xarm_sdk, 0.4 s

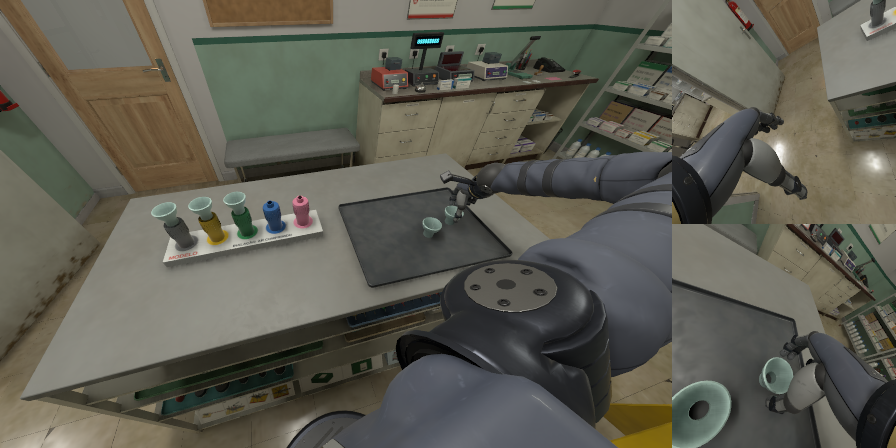R 303 -737 60, 0 -1 -100, 56 -83 1, 68, tips 15 5 124, 24 86 125, 6 89 126, -10 41 66, -21 39 59. L 349 505 295, 0 0 -100, -100 0 0, 96, tips 15 12 123, 21 -106 124, 4 -106 125, -13 -107 122, -28 -104 102. Base. Head -41 45. Camera 112 -53 579, 54 -46 -70, -65 -76 0
right.set_servo_cartesian([302.7, -737.4, 60.3, 179.7, 0.0, 34.2])
right.set_gripper_position(600)
right.move_thumb(15.0, 5.0, 124.3)
right.move_index(23.6, 86.2, 125.0)
right.move_middle(6.5, 89.2, 125.6)
right.move_ring(-9.6, 40.7, 65.7)
right.move_little(-21.3, 38.8, 59.5)
left.set_servo_cartesian([349.2, 505.3, 295.4, 180.0, 0.0, -90.0])
left.set_gripper_position(850)
left.move_thumb(15.0, 12.0, 123.1)
left.move_index(21.1, -105.7, 124.2)
left.move_middle(4.0, -106.2, 125.3)
left.move_ring(-12.6, -106.9, 121.5)
left.move_little(-28.2, -104.4, 102.2)
base.move(0.0, 0.0, 0.0)
head.move(-40.6, 44.7)

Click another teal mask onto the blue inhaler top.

right.set_servo_cartesian([302.4, -737.3, 57.9, 179.7, 0.1, 34.2])
right.set_gripper_position(475)
right.move_thumb(15.0, 11.2, 124.3)
right.move_index(23.6, 77.8, 125.1)
right.move_middle(6.5, 81.5, 125.6)
right.move_ring(-9.6, 40.7, 65.3)
right.move_little(-20.9, 38.8, 59.0)
left.set_servo_cartesian([349.1, 505.7, 295.2, 180.0, 0.0, -90.0])
